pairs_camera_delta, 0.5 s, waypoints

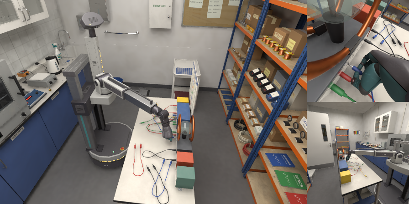R 152 301 1493, 30 56 77, -2 81 -58, 0, tips 20 36 105, 19 59 104, 7 32 70, -8 29 64, -17 31 57. Base. Camera 1152, 1 -81 -59

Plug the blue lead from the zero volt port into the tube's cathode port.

position x=+3 y=+0 z=-1 rotation rx=+0.0 ry=+0.1 rz=-0.1 thumb thumb_x=-1 thumb_y=+7 thumb_z=-4 index index_x=+1 index_y=-6 index_z=-4 middle middle_x=+1 middle_y=+0 middle_z=+0 ring ring_x=+0 ring_y=+0 ring_z=-1 little little_x=+1 little_y=+0 little_z=+0 | base forward=+0 left=+0 turn_left=+0.0
